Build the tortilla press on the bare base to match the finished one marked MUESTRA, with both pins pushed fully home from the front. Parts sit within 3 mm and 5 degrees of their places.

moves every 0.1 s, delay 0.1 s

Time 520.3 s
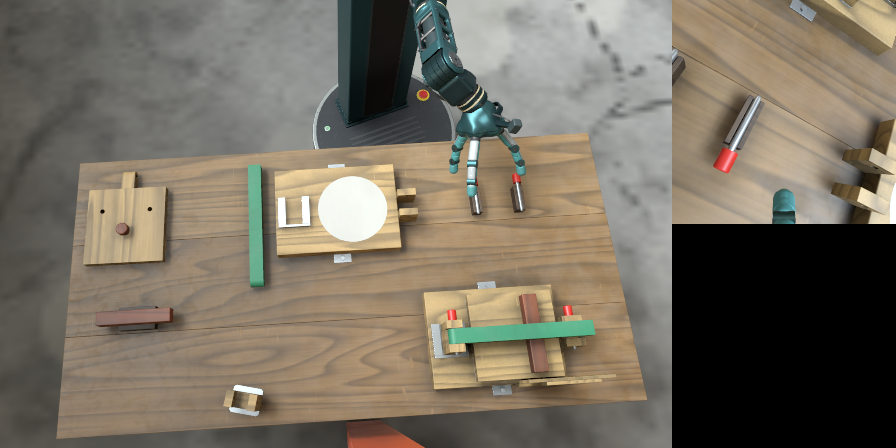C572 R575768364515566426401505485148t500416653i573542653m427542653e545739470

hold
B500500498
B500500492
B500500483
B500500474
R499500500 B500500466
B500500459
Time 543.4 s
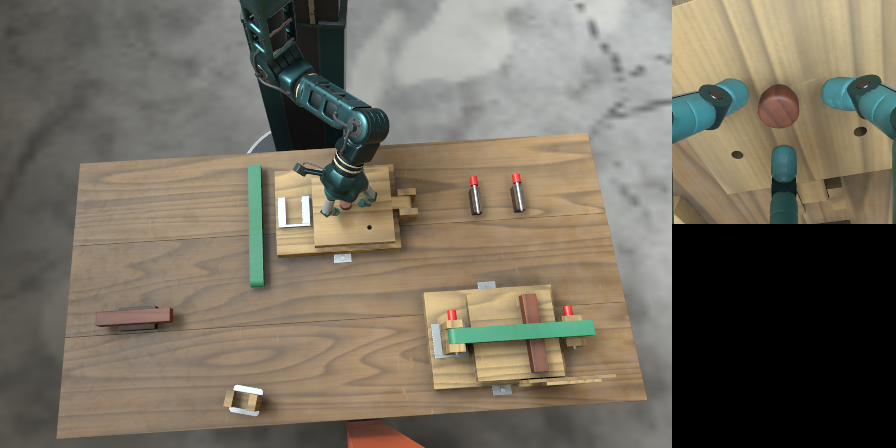C572 R505779354510599495569497572052t500466653i531518653m471517653e467739414

R542479493491523478500t500503499
R545484493491525476500t500502500
R545487495493526475500
R545488497495527475500
R543490499497528475500
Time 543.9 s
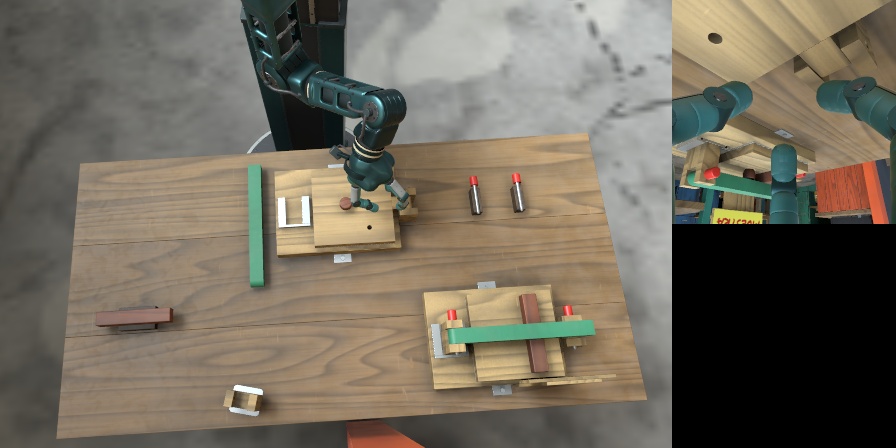C572 R529770351542586470588470537047t500469652i528516652m472516653e470739411

R542492501498528476500
R540494503500528476500
R539495504501529477500
R538495506502530477500
R536495507503530478500
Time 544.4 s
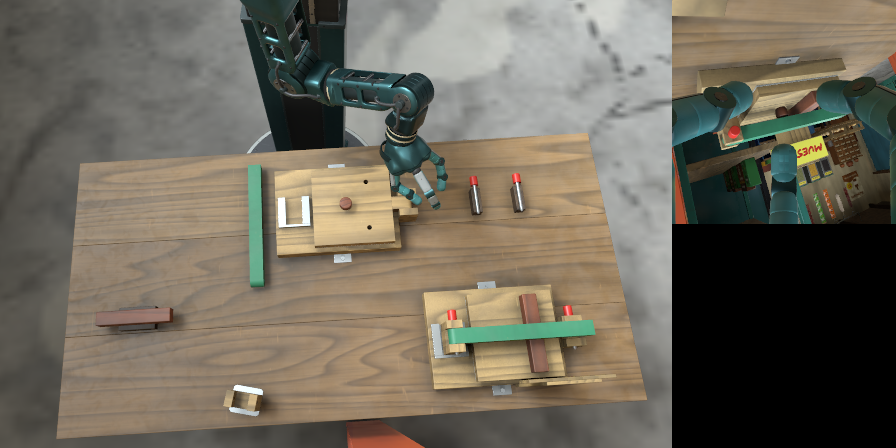C572 R551766353551565444575435492047t500469653i528516652m472516653e477739408

R535496509504530478500
R533496510504530479500
R532496511504531480500
R530496512505531480500
R529496513505531480500
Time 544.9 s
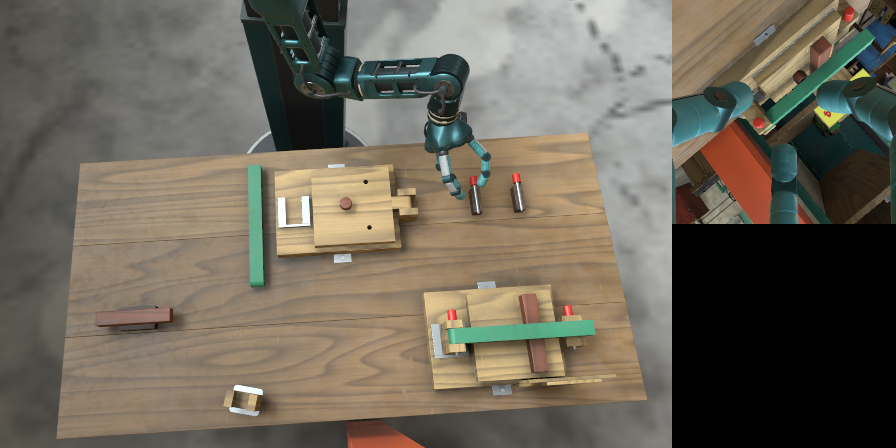C572 R568764358535554423531416456047t500469653i528516652m472516653e491736407

R528496513505531480500
R527496514505530480500
R526496515505530480500
R525496516506530480500
R524495516506530479500
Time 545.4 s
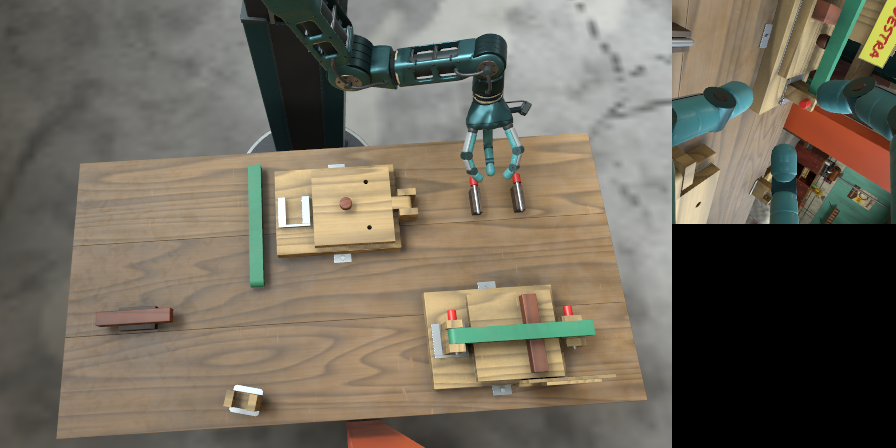C572 R580762365511553416478418446047t500469653i528516652m472516653e504732408

R524495516505530479500
R524495516505530479500
R525496517506530479500
R525496517506529478500
R524496517506528478500
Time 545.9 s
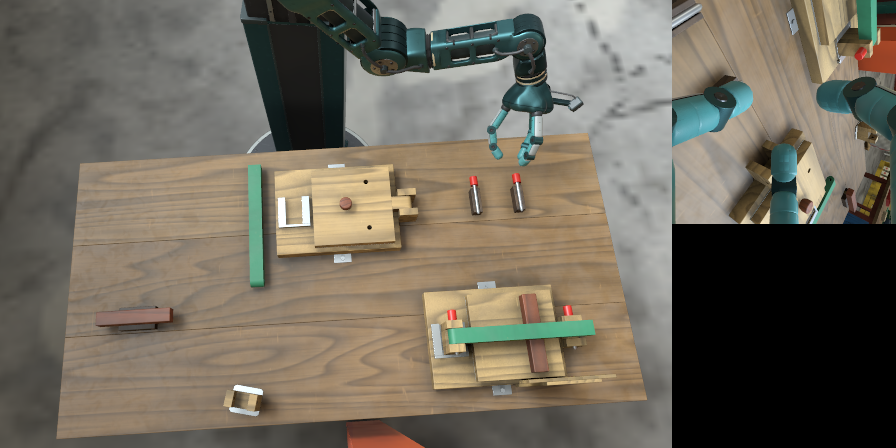C572 R594759375486563424422445470047t500469653i528516652m472516653e522721412

R522497515506526480500
R518497512505520484500
R512498509503513489500
R505499505501507494500
R501500501
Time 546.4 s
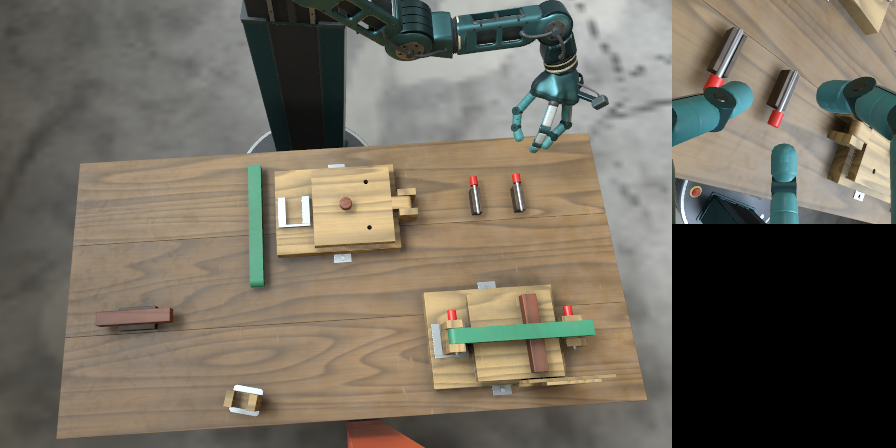C572 R601758381479573434405468495047t500469653i528516652m472516653e531713414

hold
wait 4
R499500500
hold
hold
hold
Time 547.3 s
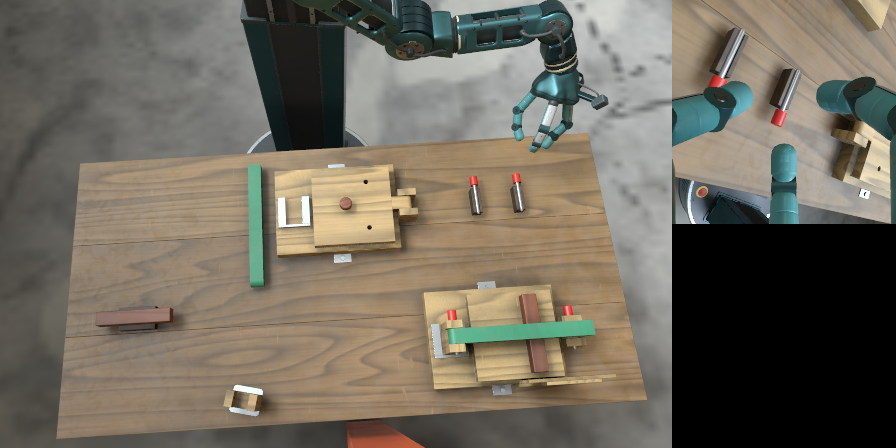C572 R601759381480573434405469495047t500469653i528516652m472516653e530714414

R500502500
R500507500e499508500
R500515500e499517500
R500523500e499523500
R500527500e499523500
R500527500e499523500
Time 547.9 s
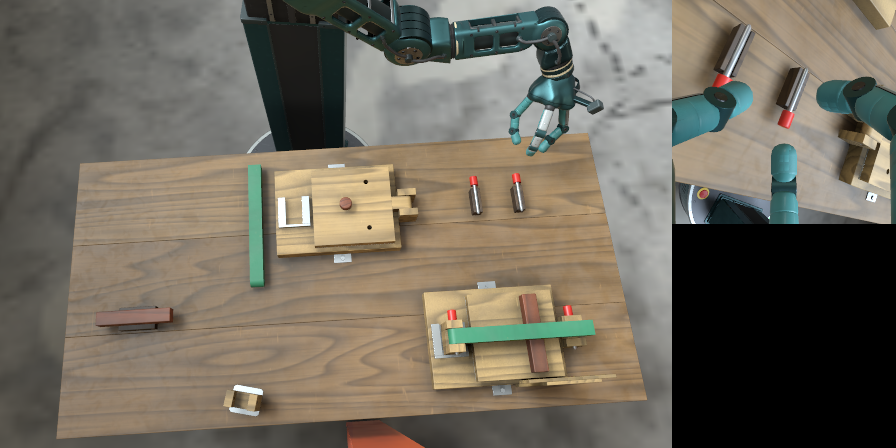C572 R601766381480573434405468495047t500469653i528516652m472516653e530722414

R500524500e499523500
R500522500e499523500
R500522500e499523500
R500522500e499523500
R500518500e500523500
